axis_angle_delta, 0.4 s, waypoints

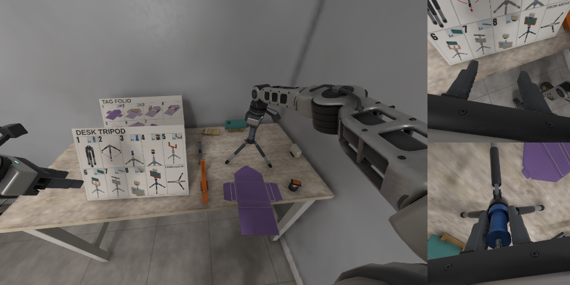R 604 -332 911, 1 0 -100, -73 69 -1, 27. L 432 305 1012, 40 -32 -86, -62 -78 0, 60. Base. Head -14 41. Camera 121 -20 1339, 73 -18 -66, -24 -97 0

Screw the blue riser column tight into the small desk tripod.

right position: 0.1 0.1 -0.3; rotation: 0.01 0.00 -1.00 26.5; gripper: 2.4
left position: 0.1 0.0 0.0; rotation: -0.10 0.99 0.13 0.1
base: 0.0 0.0 0.0
